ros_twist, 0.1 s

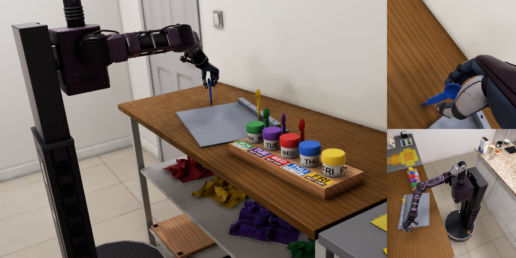R 616 97 94, 0 0 -100, 96 28 0, 28, tips 13 18 105, 20 59 105, 5 59 105, -8 34 55, -18 33 50. Base. Camera -276 -1503 549, 42 84 -34, 88 -47 -9

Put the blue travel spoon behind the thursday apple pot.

twist: {linear: {x: 0.001, y: -0.002, z: -0.020}, angular: {x: 0.00, y: 0.00, z: 0.00}}
gripper: {position: 0.019}
thumb: {thumb_x: 0.000, thumb_y: 0.012, thumb_z: 0.000}
index: {index_x: 0.000, index_y: -0.015, index_z: 0.000}
middle: {middle_x: 0.000, middle_y: -0.015, middle_z: 0.000}
ring: {ring_x: 0.000, ring_y: 0.000, ring_z: 0.000}
little: {little_x: 0.000, little_y: 0.000, little_z: 0.000}
cmd_vel: {linear: {x: 0.000, y: 0.000}, angular: {z: 0.00}}
